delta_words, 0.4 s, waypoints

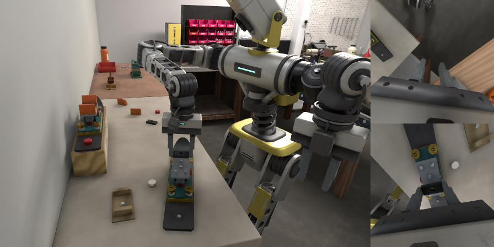R 1 401 651, -1 100 0, -100 -1 3, 49. L 265 298 402, 0 100 1, 75 0 -66, 34. Base. Camera 514, 1 42 91, 100 -3 0

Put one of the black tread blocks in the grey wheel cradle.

R right 2 down 18 away 8 ccw 1 close 10 L right 0 B500500500
